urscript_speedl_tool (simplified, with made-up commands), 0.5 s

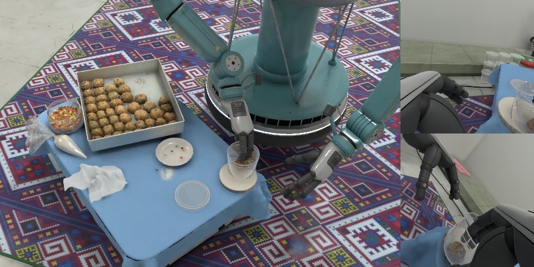R 122 802 719, 3 98 -17, 19 -18 -97, 38, tips 15 20 124, 21 73 125, 4 74 126. L 236 813 642, -74 65 18, 24 1 97, 92, tips 15 7 124, 21 -100 125, 4 -100 125. Camera 851, 1 72 70, 100 -2 0

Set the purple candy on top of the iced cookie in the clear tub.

right: speedl(in_tool([0.008, -0.017, -0.005, 0.12, -0.04, 0.26]), a=5)
right: rq_move(154)
right: set_thumb([0.000, 0.000, 0.000])
right: set_index([0.000, 0.000, 0.000])
right: set_middle([0.000, 0.000, 0.000])
left: speedl(in_tool([0.031, 0.006, 0.036, -0.06, 0.03, 0.03]), a=5)
left: rq_move(11)
left: set_thumb([0.000, 0.000, 0.000])
left: set_index([0.000, 0.000, 0.000])
left: set_middle([0.000, 0.000, 0.000])
